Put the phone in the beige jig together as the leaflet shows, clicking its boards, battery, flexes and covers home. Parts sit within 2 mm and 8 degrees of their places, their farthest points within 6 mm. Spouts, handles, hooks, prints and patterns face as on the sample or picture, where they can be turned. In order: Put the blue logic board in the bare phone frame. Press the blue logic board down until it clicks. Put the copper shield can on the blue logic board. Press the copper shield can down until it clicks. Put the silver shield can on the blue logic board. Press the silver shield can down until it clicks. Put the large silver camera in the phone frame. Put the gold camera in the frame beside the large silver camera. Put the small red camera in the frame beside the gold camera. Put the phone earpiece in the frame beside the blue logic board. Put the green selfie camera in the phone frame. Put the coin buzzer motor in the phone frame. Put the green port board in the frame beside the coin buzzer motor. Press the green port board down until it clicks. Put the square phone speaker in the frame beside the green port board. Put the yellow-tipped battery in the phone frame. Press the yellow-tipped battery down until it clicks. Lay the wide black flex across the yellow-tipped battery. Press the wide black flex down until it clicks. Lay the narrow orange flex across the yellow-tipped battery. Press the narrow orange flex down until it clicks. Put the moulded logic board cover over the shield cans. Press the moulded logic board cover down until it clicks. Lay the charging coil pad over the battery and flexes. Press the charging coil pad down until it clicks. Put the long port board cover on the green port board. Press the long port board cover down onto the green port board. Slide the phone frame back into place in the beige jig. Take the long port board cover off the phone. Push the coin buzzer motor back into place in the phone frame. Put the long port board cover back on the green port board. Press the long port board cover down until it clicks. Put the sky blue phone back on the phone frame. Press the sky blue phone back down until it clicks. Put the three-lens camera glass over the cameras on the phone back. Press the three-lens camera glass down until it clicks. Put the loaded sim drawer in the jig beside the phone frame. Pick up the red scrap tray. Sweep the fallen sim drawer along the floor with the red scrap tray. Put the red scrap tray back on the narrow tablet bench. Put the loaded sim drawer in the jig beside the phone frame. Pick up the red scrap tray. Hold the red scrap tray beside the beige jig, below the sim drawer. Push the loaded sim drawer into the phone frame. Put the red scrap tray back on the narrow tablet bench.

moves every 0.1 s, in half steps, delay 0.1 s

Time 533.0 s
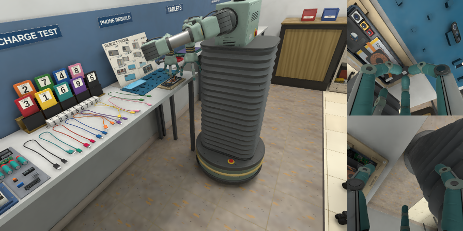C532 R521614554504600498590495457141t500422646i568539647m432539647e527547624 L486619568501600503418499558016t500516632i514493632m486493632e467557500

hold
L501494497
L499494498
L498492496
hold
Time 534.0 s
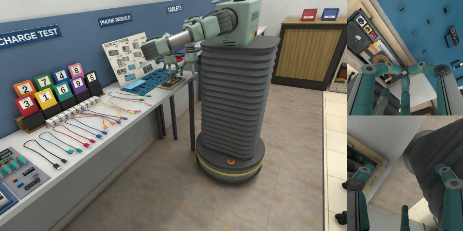C532 R521614554504600498590495457141t500422646i568539647m432539647e527547624 L485618567501600503418499558016t500516632i514493632m486493632e467556498

hold
L504498500
L505498502
L505500502
L505500504
hold
L505500504
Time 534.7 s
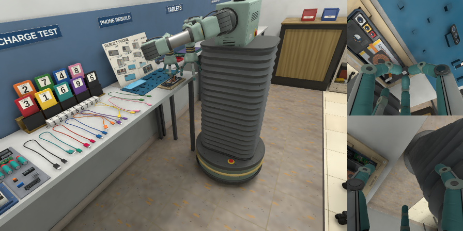C532 R521614554504600498590495457141t500422646i568539647m432539647e527547624 L486618568501600503418499558016t500516632i514493632m486493632e467556499

hold
L504502503
L504502503
L505502504
hold
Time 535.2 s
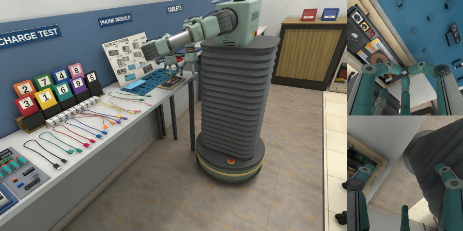C532 R521614554504600498590495457141t500422646i568539647m432539647e527547624 L486619568501600503418499558016t500516632i514493632m486493632e467557499

L504500503
L505502502
hold
hold
hold
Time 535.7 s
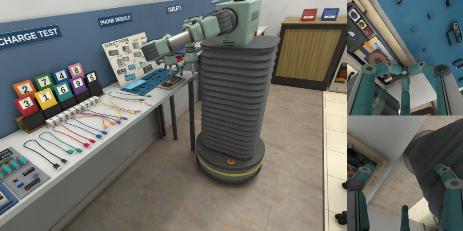C532 R521614554504600498590495457141t500422646i568539647m432539647e527547624 L487620569501600503418499558016t500516632i514493632m486493632e467557500

L503498501
hold
L504500503
L504500503
L504502503
L504502503
hold
L503500501
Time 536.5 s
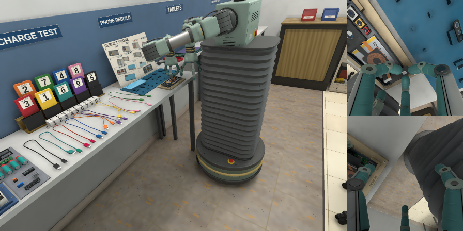C532 R521614554504600498590495457141t500422646i568539647m432539647e527547624 L487621569501600503418499558016t500516632i514493632m486493632e468558501

L503500501
hold
hold
hold
R499500498502496504500 L496496505
R495502498503490510500 L489496508501500502500
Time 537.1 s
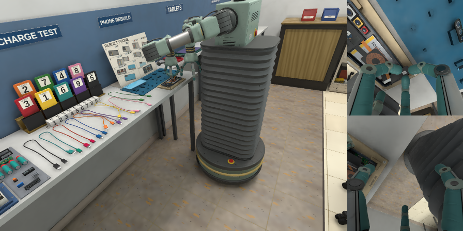C532 R521614554504600498590495457141t500422646i568539647m432539647e527547624 L487622569501600503418499558016t500516632i514493632m486493632e468558501

R492502498505488513500 L483496511501502502500
R492504498506488515500 L483496511501502502500
R492504498506488515500 L484496509502502504500
R492504498506488515500 L485498506503502505500
R492504498505488513500 L490498503
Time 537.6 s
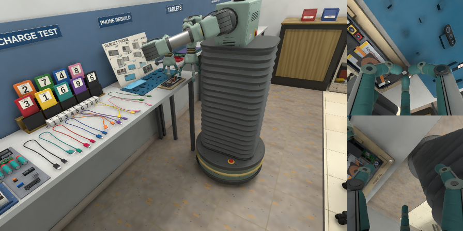C532 R519615553495600502593505465141t500422646i568539647m432539647e526545621 L483621572500600503419498559016t500516632i514493632m486493632e467557502

R492504498505490513500 L496498500502500504500
R489502497503492510500
R487502498
R485502497
R486502499
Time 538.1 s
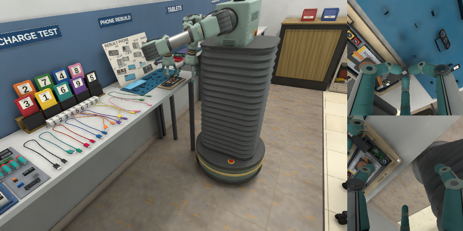C532 R516617553486599504595514472141t500422646i568539647m432539647e525543618 L481621572497600505419495559016t500516632i514493632m486493632e467557501

R486502499
R486502499
hold
hold
hold
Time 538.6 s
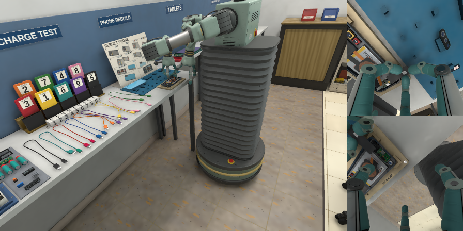C532 R512618552487599504595514472141t500422646i568539647m432539647e525544618 L481621572497600505419495559016t500516632i514493632m486493632e467557501

R504500503
R503502505
R503502505
R503502505
R505502504
R505502504
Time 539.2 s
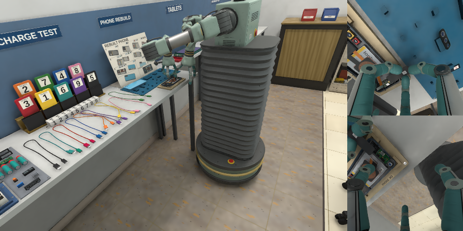C532 R512618553486599504595514472141t500422646i568539647m432539647e525544618 L481621572497600505419495559016t500516632i514493632m486493632e467557501

R505502502
R504502503
hold
R504500503
R504500503
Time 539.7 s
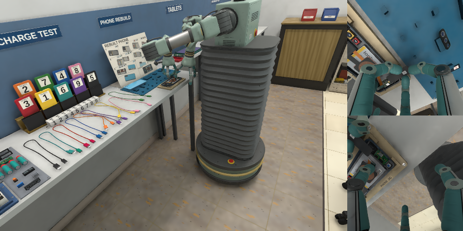C532 R512619553486599504595514472141t500422646i568539647m432539647e525545619 L481621572497600505419495559016t500516632i514493632m486493632e467557501

R504502503
hold
R505500502
hold
hold
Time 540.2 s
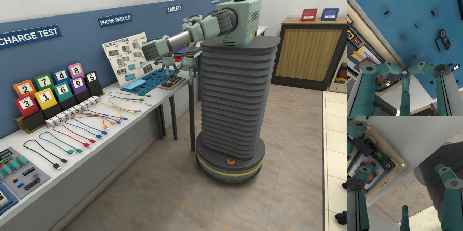C532 R512620554486599504595514472141t500421646i568539647m432539647e526545619 L481621572497600505419495559016t500516632i514493632m486493632e467557501

hold
hold
R503498501
R503500501
hold
R503500501
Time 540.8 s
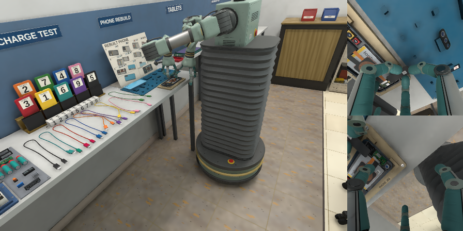C532 R513620554486599504595514472141t500422646i568539647m432539647e526545619 L481621572497600505419495559016t500516632i514493632m486493632e467557501

R503500501
hold
R503500501
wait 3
R499494498
R496492497
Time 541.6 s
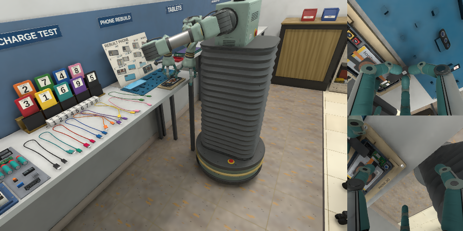C532 R513621554486599504595514472141t500422646i568539647m432539647e526546619 L481621572497600505419495559016t500516632i514493632m486493632e467557501

R492492493
R488494491
R484498491
R482500492
R486502492
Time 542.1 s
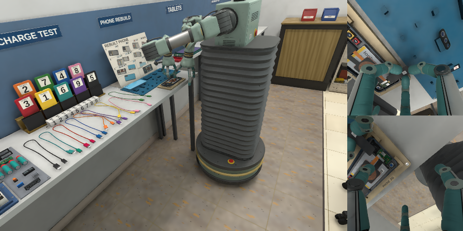C532 R511620553486599504595514472141t500422646i568539647m432539647e525545617 L481621572497600505419495559016t500516632i514493632m486493632e467557501

R492504493
R498506496
R500506500
R503508501
R503508501
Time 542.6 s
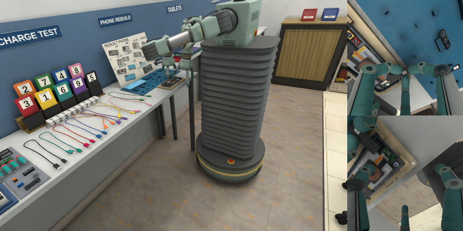C532 R508622551487599504595514472141t500422646i568539647m432539647e525546616 L481621572497600505419495559016t500516632i514493632m486493632e467557501

R504510500
R504512500
R503514501t500502501 L503498501
R503516501t500504502
hold
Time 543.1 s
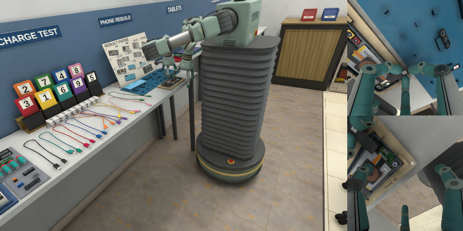C532 R508623551484599504595516472142t500419645i568539647m432539647e525547615 L482621572497600505419495559016t500516632i514493632m486493632e467557501

Rt500506502
R499512503t500507503
Rt500508503
Rt500508503
Rt500509503
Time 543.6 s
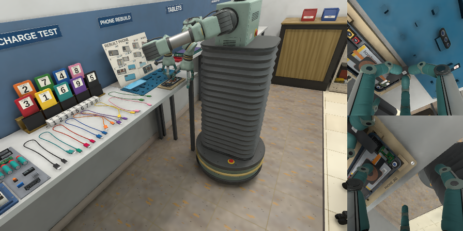C532 R508624551482598505594519471142t500419645i568539647m432539647e525547615 L482621572497600505419495559016t500516632i514493632m486493632e467557501

hold
R501510502t500510503
R501504502
R501496502
R502488504t500510504
R504484503t500509503
R507478501
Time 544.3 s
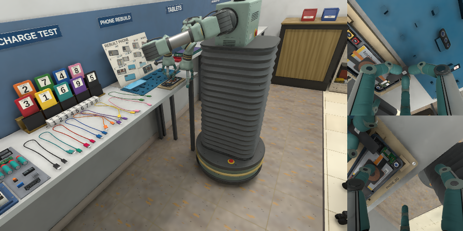C532 R507623551483598505594518472140t500422647i568539647m432539647e525547615 L481622572497600505419495559016t500516632i514493632m486493632e467557501

R510474501
R516476512t500499500
R522482527t500494498
R531484540t500493498
R538484552500498500500t500495498
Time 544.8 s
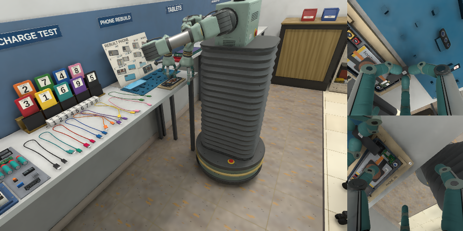C532 R510618553486599504595514472137t500427649i568539647m432539647e525544618 L481621572497600505419495559016t500516632i514493632m486493632e467557501

R544480560
R548478567500498500500
R552478570
R552478570500498500500
R549480564
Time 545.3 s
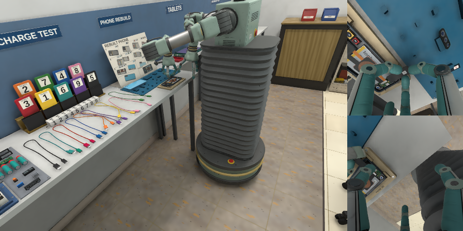C532 R519614567486599504595515473140t500422647i568539647m432539647e529540633 L481621572497600505419495559016t500516632i514493632m486493632e467557501

R543480558502498499500
R536484549
R529488536
R519492522
R510494510500498500500
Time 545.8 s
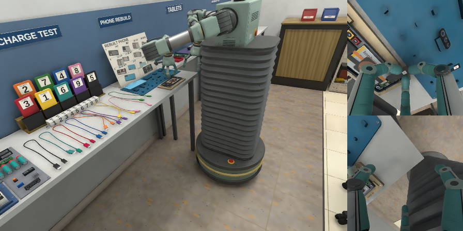C532 R528610580486599504596515474140t500422647i568539647m432539647e535536645 L481621572497600505419495559016t500516632i514493632m486493632e467557501

hold
hold
R502498499
hold
hold
R504494507500506500500t500496500i503502500m497502500 L506490499
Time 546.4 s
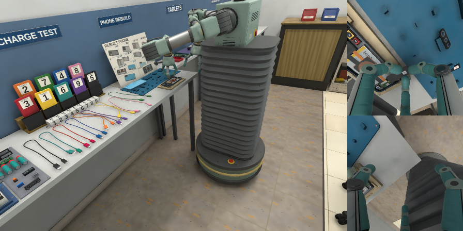C532 R529610581486599504596514475140t500422647i568539647m432539647e536536646 L481621572497600505419495559016t500516632i514493632m486493632e467557501

R505488513499510498500 L511484496
R509482520497516499500 L518484492
R508480523497518499500t500499500 L525490491
R511476528498522501500 L526496490502498499500
R510474531499524498500 L528498489
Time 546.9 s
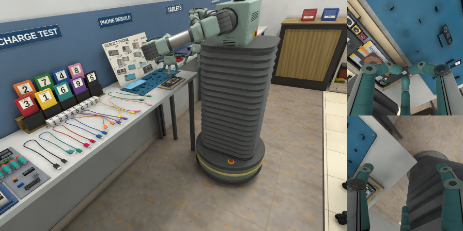C532 R530607585487599504593513465142t500418647i571541647m429541647e538535650 L485619570497600505419495559016t500516632i514493632m486493632e467557500

R512470534497528499500 L527498487
R511470537497530499500 L528496489502500499500
R513466541497532499500 L528496489
R514464542497532499500 L525496491502498499500
R515462544497534499500 L517498493
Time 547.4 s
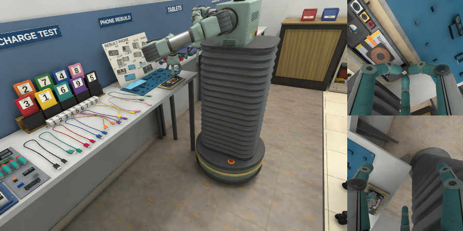C532 R532600593489599505582512444142t500418647i571541647m429541647e545533658 L491619568498600507419495558016t500516632i514493632m486493632e468558498

R514462547497538499500
R515460549497540499500
R514458551497540499500
R515456553496540497500
R515456553496540497500
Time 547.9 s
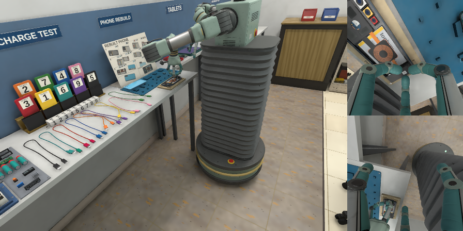C532 R535591605491599505561510421142t500418647i571541647m429541647e555529668 L492619567498600507418495557016t500516632i514493632m486493632e468558498

R517456552496542497500
R517456552497542499500
R515454553497544499500
R516454555499544498500
R515456553496542497500
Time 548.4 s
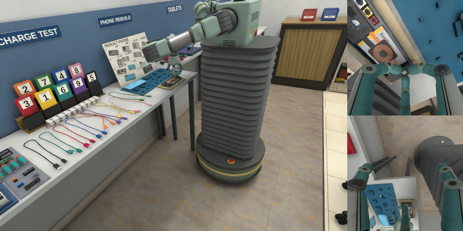C532 R539581617494600505531506405142t500418647i571541647m429541647e569524678 L492619567498600507418495557016t500516632i514493632m486493632e468558498

R515456553496542497500
R514456551497542499500
R516456550497540499500
R515458549497538499500
R514460547497538499500
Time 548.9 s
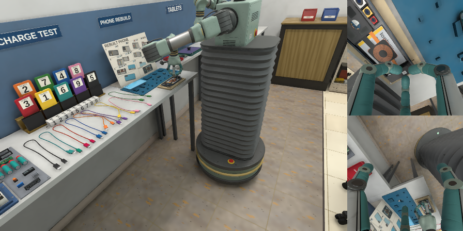C532 R542571630497600503497503400142t500418647i571541647m429541647e584520684 L492619567498600507418495557016t500516632i514493632m486493632e468558498

R513462545499536498500
R512464543499536498500
R513464541496534497500
R512466539497532499500
R510468535497528499500
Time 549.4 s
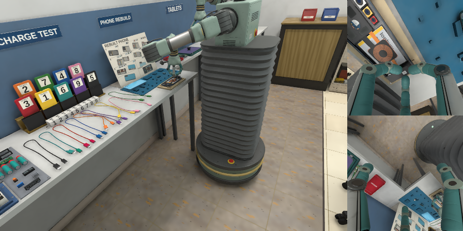C532 R545564640499600502471501404142t500418647i571541647m429541647e595517686 L492619567498600507418495557016t500516632i514493632m486493632e468558498

R509472534499526498500
R509474529499524498500
R509478525499520498500
R508480518500516500500
R506484515500514500500
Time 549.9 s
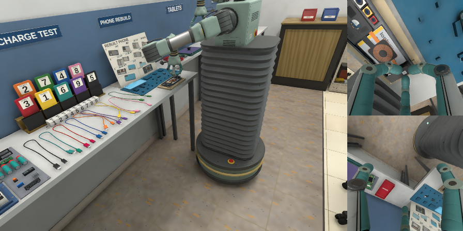C532 R547558648500600500452500412142t500418647i571541647m429541647e602515687 L492619567498600507418495557016t500516632i514493632m486493632e468558498

R505488509
R502494504500504500500
hold
hold
hold
hold
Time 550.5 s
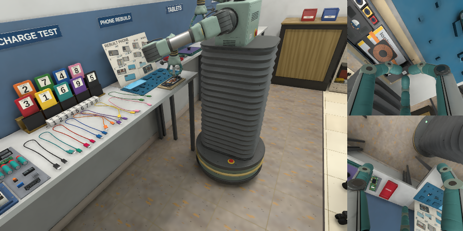C532 R547556650500600500446500416142t500418647i571541647m429541647e604514687 L492619567498600507418495557016t500516632i514493632m486493632e468558498

hold
R500498496
L501498497
R500496496
hold
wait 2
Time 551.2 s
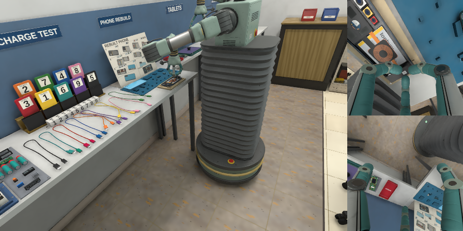C532 R547556650500600500446500416142t500418647i571541647m429541647e604514687 L492619567498600507418495557016t500516632i514493632m486493632e468558498

L501504497
L501510497
L500512496500502500500
L499510498
hold
hold
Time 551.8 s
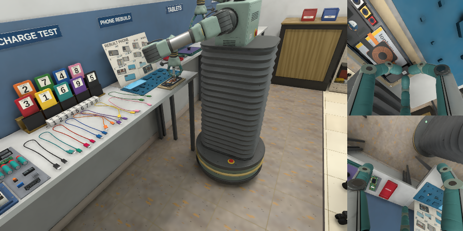C532 R547556650500600500446500416142t500418647i571541647m429541647e604514687 L492622567499600507419495558016t500516632i514493632m486493632e468560497

hold
L503498496m506501497
Lt500500499i498500499m503500499
Lt500505500i503497500m497496500
Lt500508500i507495500m494494500
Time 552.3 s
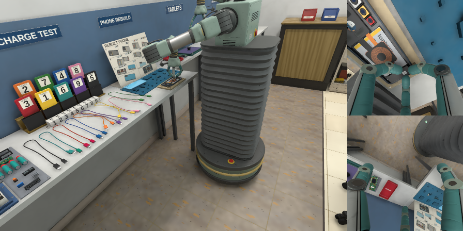C532 R547556650500600500446500416142t500418647i571541647m429541647e604514687 L491622567498600507419495558016t500516632i514493632m486494632e468560497

Lt500508501i508494501m493493501
Lm493494500
Li502498500m497498500
hold
L500496500
L500488500497500499500
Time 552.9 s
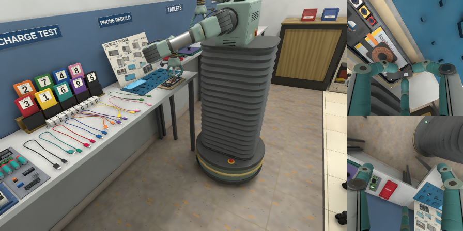C532 R547556650500600500446500416142t500418647i571541647m429541647e604514687 L492622567499600507419495558034t500525633i521488632m478487632e468560497

L502480499493500499500m501501500
L502472499490500499500
L502472499490500499500
L500480500
L502490499497500499500
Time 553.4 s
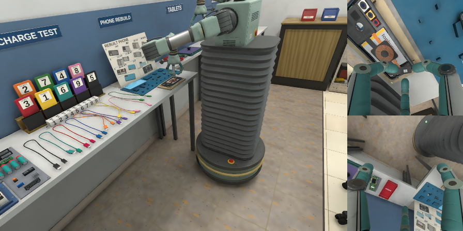C532 R547556650500600500446500416142t500418647i571541647m429541647e604514687 L492619567499600502419498558033t500525633i521488632m479488632e467556500

hold
hold
hold
L509504495t500491499i493504500m507504500
L515510490t500498499i499501500m501501500
L518516488t500497498i496503498m504502498
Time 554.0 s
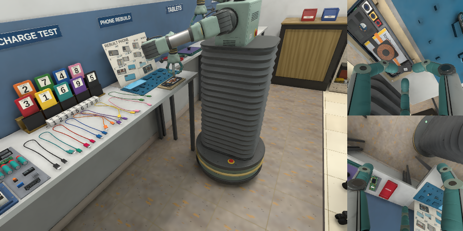C532 R547556650500600500446500416142t500418647i571541647m429541647e604514687 L492617567500600500419500558033t500525633i521488632m479488632e467556501

L516516487t500497500i496502500m504502500
L511516492t500497501i497502501m504502501
L506516494t500497501i497502501m503502501
L502512499t500496500i497502500m502502500
Lt500499499i497502498m503502498
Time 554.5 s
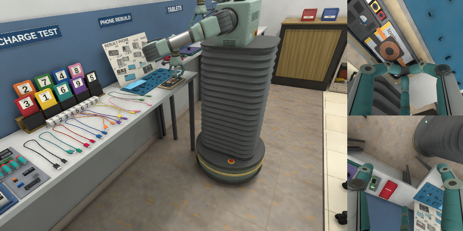C532 R547556650500600500446500416142t500418647i571541647m429541647e604514687 L495621565500600500419500558018t500518633i515491633m486492633e468559500

Lt500497498i495503497m505503497
Lt500496498i493504496m507504496
Lt500496498
Lt500497499i496502498m504502498
Lt500502503i505497504m495497504
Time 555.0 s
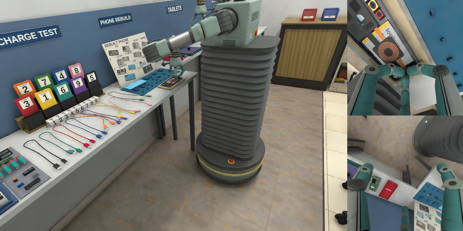C532 R547556650500600500446500416142t500418647i571541647m429541647e604514687 L495622565500600500419500558005t500513630i509495629m492495629e468559500

Lt500503503
hold
hold
Lt500502501m498499501
Lm498498501
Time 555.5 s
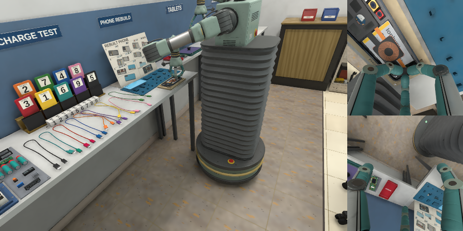C532 R547556650500600500446500416142t500418647i571541647m429541647e604514687 L495622565500600500419500558011t500514632i512493632m488494632e468559500

hold
L499500498
Lt500501501
hold
Lm498499502
Lt500501502
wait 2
L502502499500490500500m499500502
L502502499500480500500
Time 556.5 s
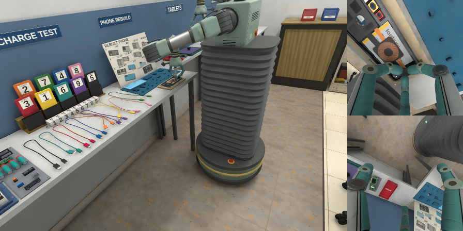C532 R547556650500600500446500416142t500418647i571541647m429541647e604514687 L495622565500600501419499558013t500514633i512493633m487492632e468559500

L501502497500474500500t500502501
L501502497500474500500m498500502
L501502497499472498500
L501502497500472500500
L499502498498472501500
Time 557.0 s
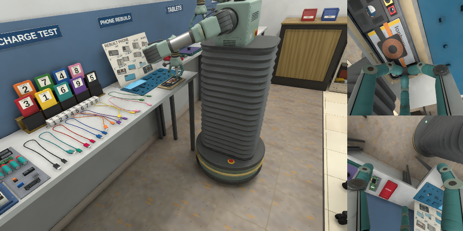C532 R547556650500600500446500416142t500418647i571541647m429541647e604514687 L495622565500600501410500543013t500515633i513493633m488492633e469561500

L501502497498472501500m498500502
L501502497500472500500
L501502497500474500500m498500502
L501502497500482500500t500500501
hold
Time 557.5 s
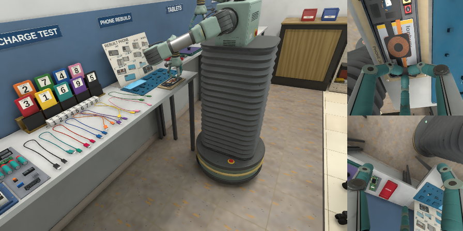C532 R547556650500600500446500416142t500418647i571541647m429541647e604514687 L495622565500600500402500520013t500515633i513493633m488493633e469563499

Lm497500502
Lm497500501
hold
Lt500501500
Lt500501500
L502500499t500505500i504498500m494497501
L502492499t500514500i511493500m485492501
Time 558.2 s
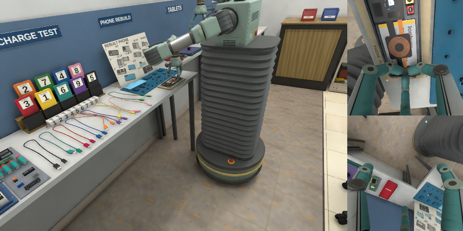C532 R547556650500600500446500416142t500418647i571541647m429541647e604514687 L494622565500600500402500518013t500515633i512493633m487493632e469564499

L502484499t500517501i512493500m483490501
L502474499t500511500
L501472497t500502500i504498500m498498500
L501478497t500498499m503501499
Lm505502499
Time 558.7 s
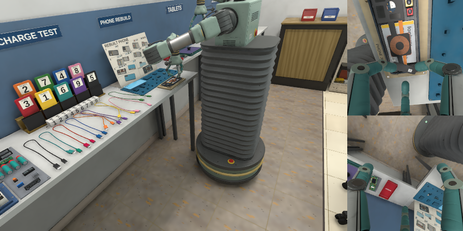C532 R547556650500600500446500416142t500418647i571541647m429541647e604514687 L495619565500600500402500518045t500531633i524486633m471484633e469561500

hold
Lt500499500
hold
hold
L502480499t500506503i507496505m493496505
L506464499498500496500t500511510i515491514m485492514
